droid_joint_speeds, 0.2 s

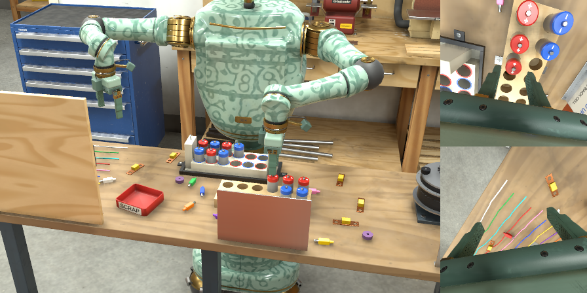R joints 119 89 -107 124 -125 115 -145, 348 -411 178, 0 0 -100, 62 78 0, 110. L joints 96 34 -96 95 120 -100 2, 501 152 113, 0 0 -100, 100 0 0, 43. Torso joints 341. Base. Camera 1828 294 917, -85 -19 -49, -21 98 -1

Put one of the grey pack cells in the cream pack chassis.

[0.00, -0.01, 0.00, 0.00, 0.00, 0.00, 0.00, 0.00, -0.14, -0.03, -0.01, -0.08, -0.11, 0.08, -0.07, 0.61, 0.000, 0.000, 0.000, 0.00]
